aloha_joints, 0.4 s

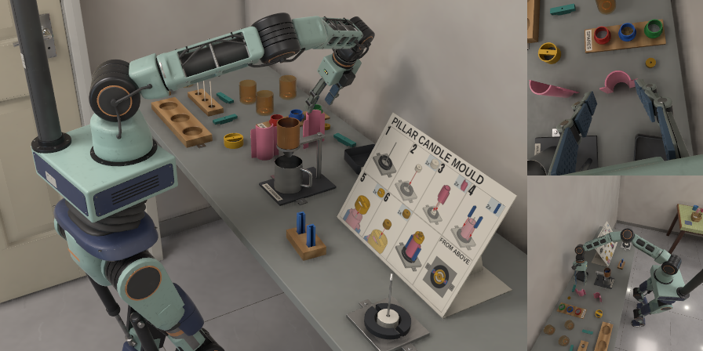R joints 33 74 56 60 -26 64 -84, 682 40 157, 3 49 -87, 100 -4 1, 66. Torso joints 419. Base. Camera -634 -1306 1078, 54 66 -53, 77 -64 -2
[0.571, 1.287, 0.978, 1.042, -0.455, 1.112, -1.460, 0.48, 0.419, 0.000, 0.000, 0.000]

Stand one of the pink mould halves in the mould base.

[0.568, 1.291, 0.977, 1.034, -0.455, 1.116, -1.461, 0.48, 0.419, 0.013, -0.003, 0.000]
